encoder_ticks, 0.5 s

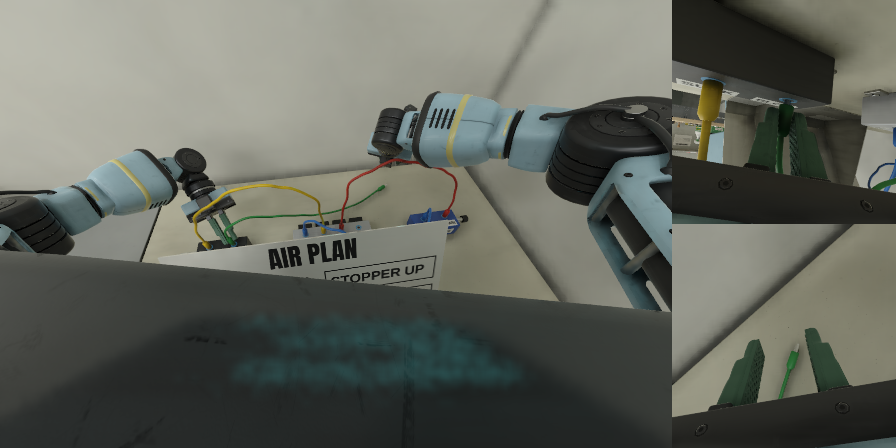R joints 102 12 -113 71 59 -63 -90, 648 -102 135, 59 -17 -79, -28 -96 0, 40. L joints 71 51 -82 69 125 -102 -129, 368 314 69, -63 -53 -57, 61 -79 7, 12. Torso joints 509. Base. Head 6 55. Camera 94 6 573, 57 6 -82, 10 -100 0
3204,2182,761,2854,2718,1328,1024,40,2859,2629,1114,2839,3465,890,586,12,509,0,0,2048,2111,2679

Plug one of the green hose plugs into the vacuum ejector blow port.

3208,2179,763,2849,2720,1326,1021,40,2848,2622,1113,2827,3449,907,572,0,508,0,0,2048,2111,2679
